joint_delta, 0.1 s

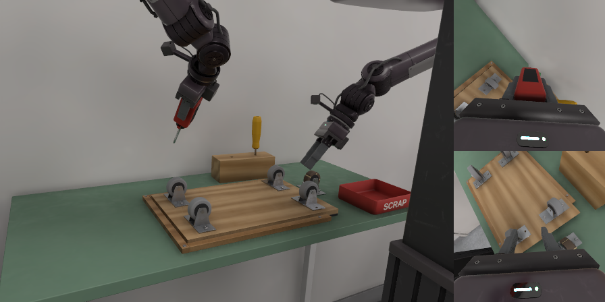R joints 38 47 -85 98 -30 -11 -128, 366 -48 109, 9 57 -81, 91 -38 -16, 50. L joints 88 69 -142 127 10 -55 -30, 443 261 246, 71 7 -71, 58 -63 52, 42. Torso joints 946. Base. Camera -422 479 371, 91 -34 -25, -34 -94 4

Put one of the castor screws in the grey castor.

R507486516494467445586500 L501501499501503499497490 B500500500
